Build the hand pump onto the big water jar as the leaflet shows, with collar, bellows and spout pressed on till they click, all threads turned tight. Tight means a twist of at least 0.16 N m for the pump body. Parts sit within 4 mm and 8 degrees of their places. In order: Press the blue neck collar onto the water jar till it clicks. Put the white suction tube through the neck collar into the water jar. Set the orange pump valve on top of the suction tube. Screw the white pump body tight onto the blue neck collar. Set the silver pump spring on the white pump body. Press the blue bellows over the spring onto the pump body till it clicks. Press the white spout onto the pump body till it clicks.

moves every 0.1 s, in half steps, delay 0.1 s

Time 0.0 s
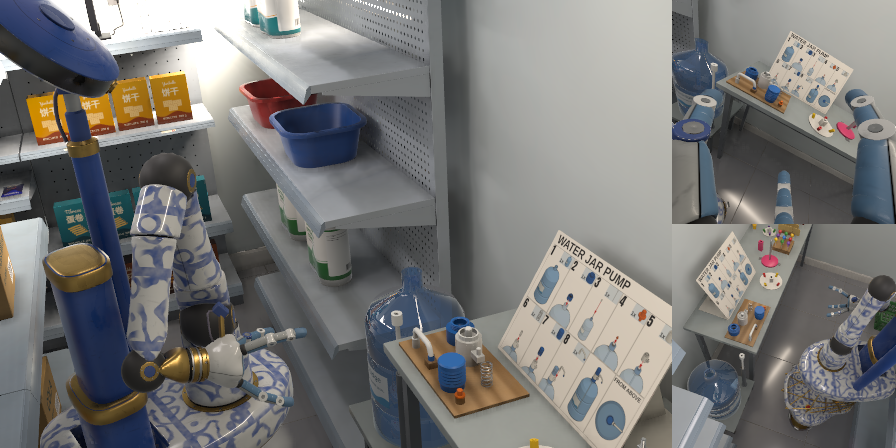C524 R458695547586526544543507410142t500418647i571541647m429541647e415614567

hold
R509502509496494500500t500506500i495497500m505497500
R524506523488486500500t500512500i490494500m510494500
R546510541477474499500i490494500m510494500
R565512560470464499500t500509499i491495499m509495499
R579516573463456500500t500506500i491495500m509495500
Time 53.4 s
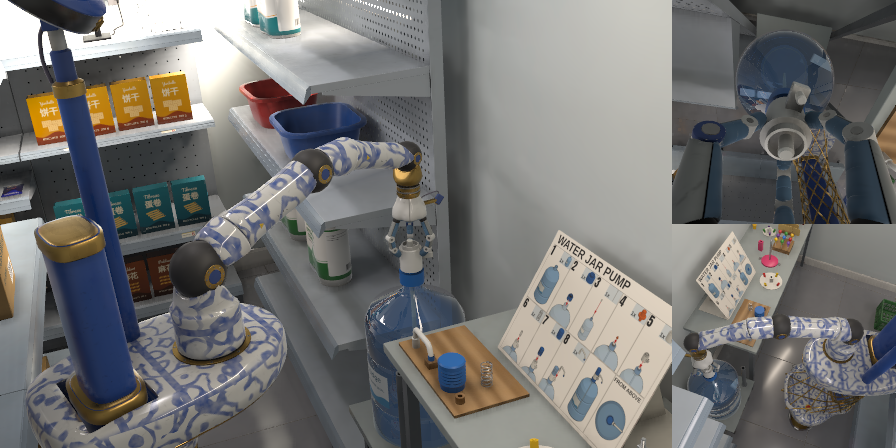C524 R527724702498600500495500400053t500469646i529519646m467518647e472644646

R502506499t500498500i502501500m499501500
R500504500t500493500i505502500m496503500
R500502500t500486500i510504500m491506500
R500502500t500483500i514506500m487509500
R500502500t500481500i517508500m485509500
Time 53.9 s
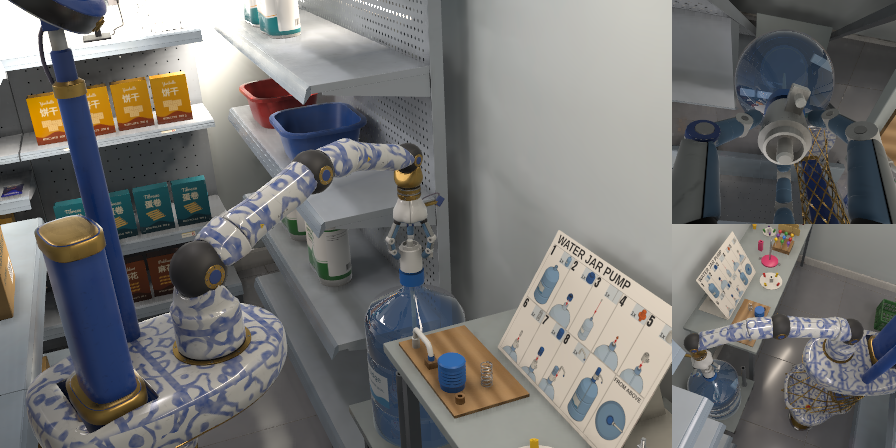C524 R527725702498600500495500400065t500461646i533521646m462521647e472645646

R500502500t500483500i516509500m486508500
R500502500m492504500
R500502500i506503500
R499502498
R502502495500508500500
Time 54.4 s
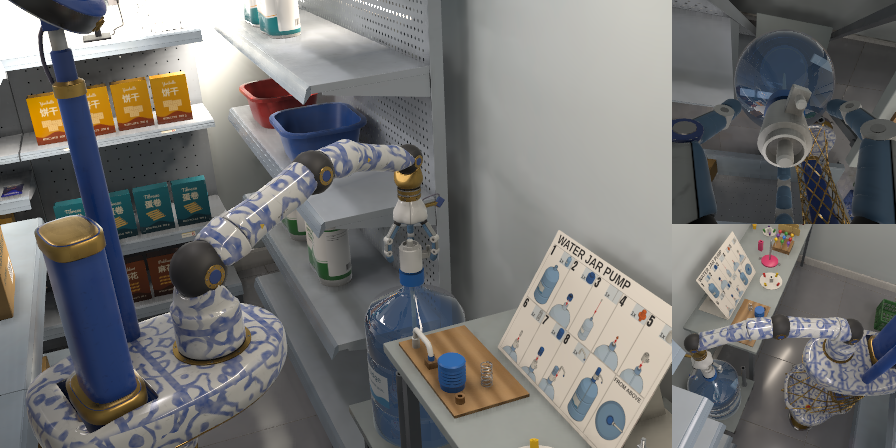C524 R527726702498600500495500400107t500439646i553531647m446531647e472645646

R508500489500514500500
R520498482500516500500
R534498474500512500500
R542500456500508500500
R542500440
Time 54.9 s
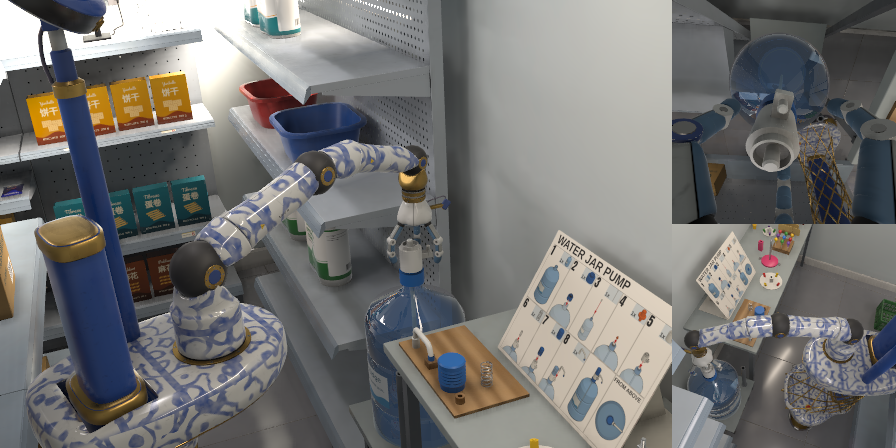C524 R531726699498600500486500401108t500438646i554531647m446531647e474645644

R527498425
R505500419
R481500424
R460500436t500500501
R441500455
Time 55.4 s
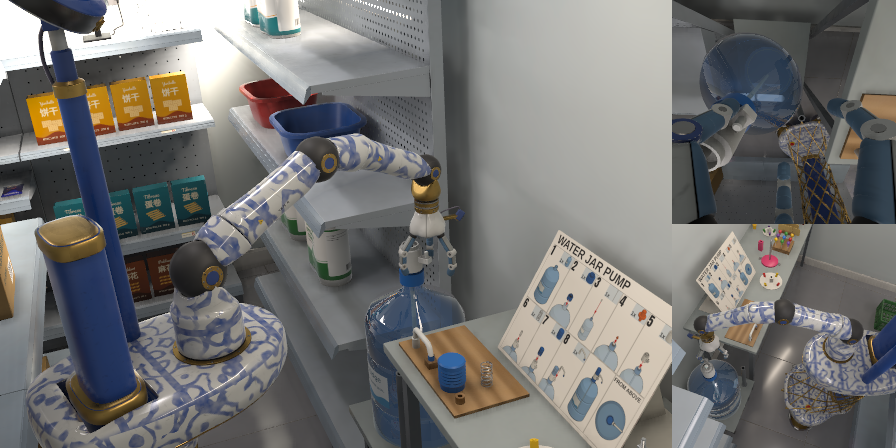C524 R535726681498600500484500401109t500437646i554531647m446531647e476632635

R428500474
R425500501t500502500
R428500522
R438502546499500503500
R454502562e485510527
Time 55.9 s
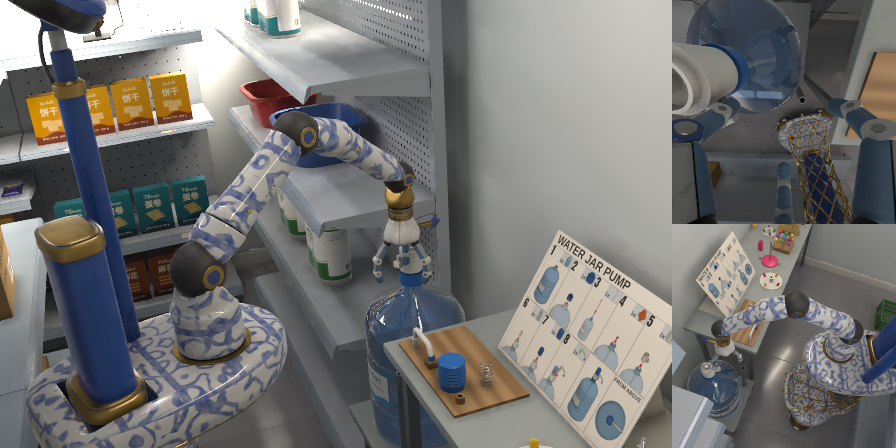C524 R518726676499600500484500401108t500438647i554531647m446531647e466618634

R478502572e497530531
R501500575t500499500e505544534
R524500571
R545500560t500498500
R563502538
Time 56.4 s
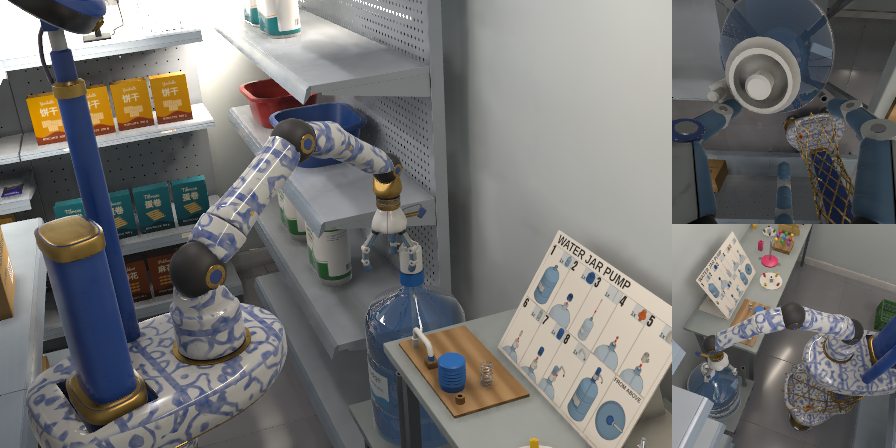C524 R514726694498600500484499401108t500439647i554531647m446531647e465627642

R572502519t500498500
R575500495
R570500473
R558500452t500499500
R541500438t500499500
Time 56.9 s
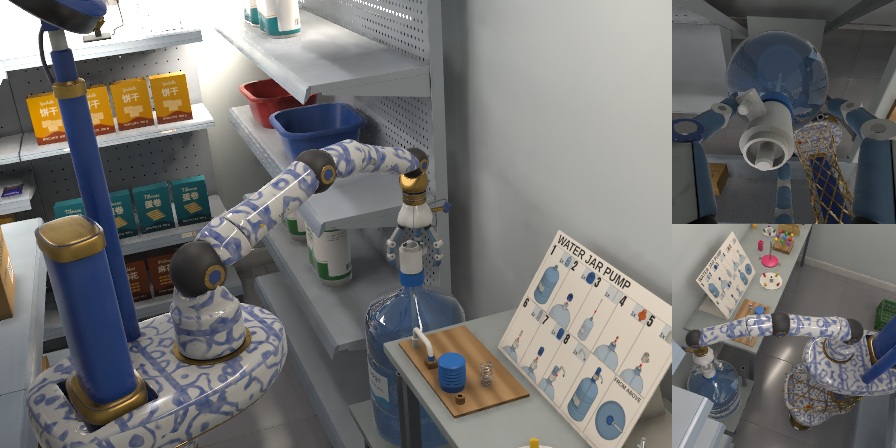C524 R531727697497600500484499401109t500437647i554531647m446531647e475644643

R520500434t500500499
R502500437
R485500449
R479498459t500502500
R477498471
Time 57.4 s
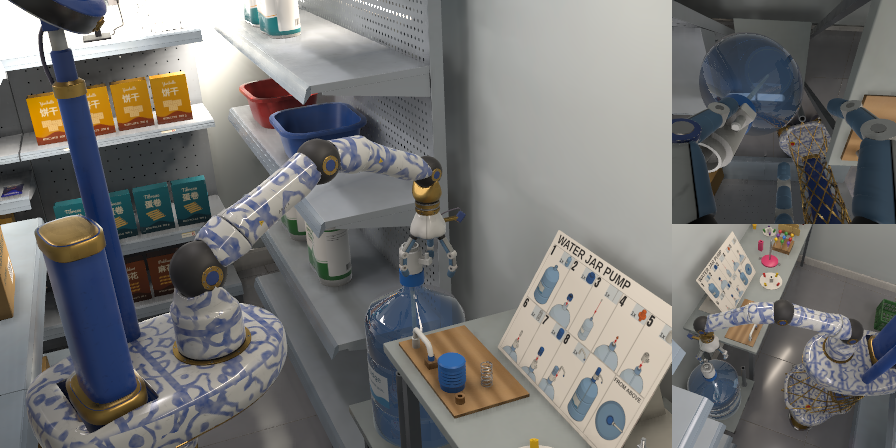C524 R535727681498600500484500401110t500436646i554531647m446531647e476634636

R479500479
R482500487t500504501
R483498491t500505501
R486498496t500507501
R489500497
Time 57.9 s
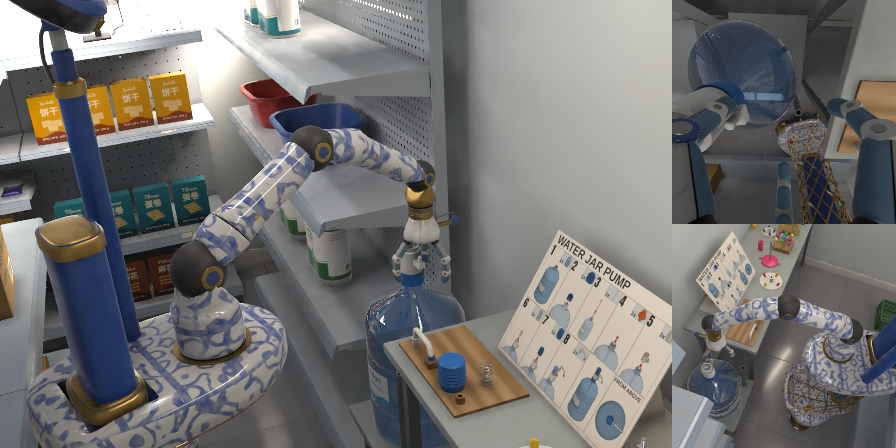C524 R531727676498600501483500401111t500433646i554531647m446531647e474627634

Rt500508501
hold
Rt500508501
Rt500508501
Rt500509501
R492500498
R489500497
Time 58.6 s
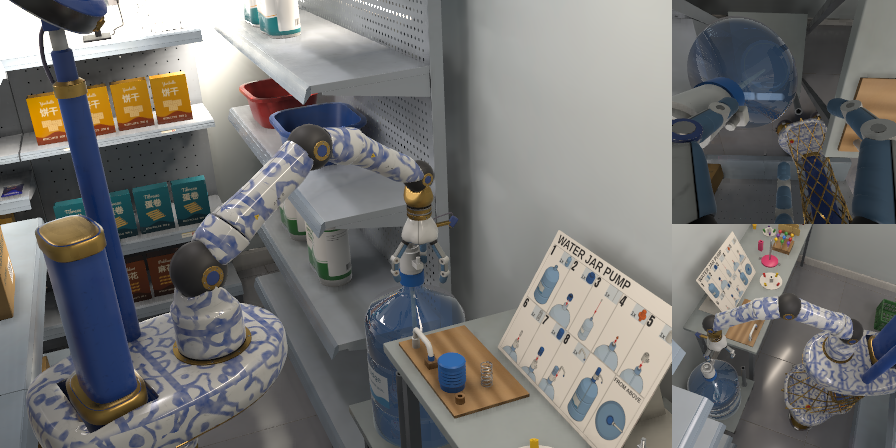C524 R530727676498600501483500401110t500436647i554531647m446531647e473626633

Rt500509501
Rt500510501
Rt500511501
Rt500512500
R495498498t500507500i498499500m502499500
R506490506t500503500i493496500m506496500
R519478514t500502500i490494500m510495500
